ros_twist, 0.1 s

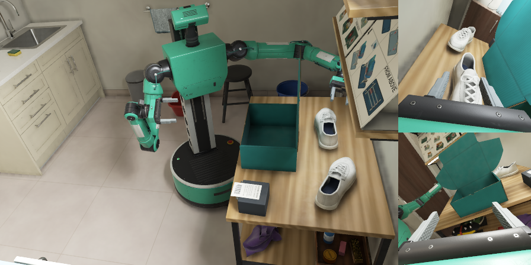R 442 -233 239, 36 93 -7, 87 -36 -33, 110. L 652 534 161, 70 -60 -39, -55 -80 25, 62. Base. Camera 1785 -425 1116, -78 17 -61, 31 94 -13

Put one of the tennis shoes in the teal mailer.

right_twist: {linear: {x: 0.000, y: 0.000, z: 0.000}, angular: {x: 0.00, y: 0.00, z: 0.00}}
right_gripper: {position: 0.110}
left_twist: {linear: {x: 0.095, y: -0.135, z: -0.003}, angular: {x: 0.23, y: 0.61, z: -0.08}}
left_gripper: {position: 0.041}
cmd_vel: {linear: {x: 0.000, y: 0.000}, angular: {z: 0.00}}
